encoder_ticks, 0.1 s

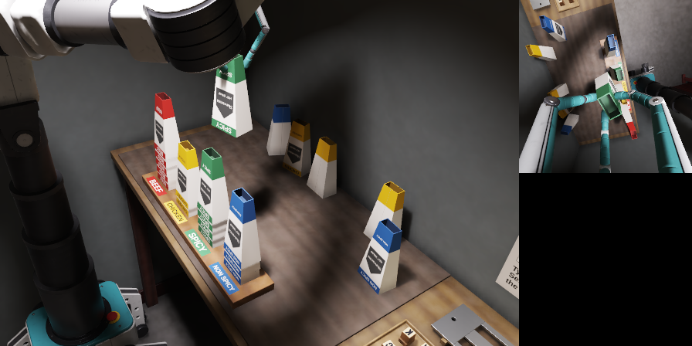R joints 107 66 -85 110 -77 106 91, 410 -277 1270, 0 0 -100, -71 71 0, 33, tips 0 -22 199, 23 12 200, -19 9 199. Torso joints 512. Base. Camera -37 -1039 1616, 46 67 -58, 84 -55 3
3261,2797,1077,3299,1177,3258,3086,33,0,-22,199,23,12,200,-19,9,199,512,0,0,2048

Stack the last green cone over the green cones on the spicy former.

3259,2868,1078,3388,1190,3256,3274,19,0,-19,198,13,7,197,-14,8,198,512,0,0,2048
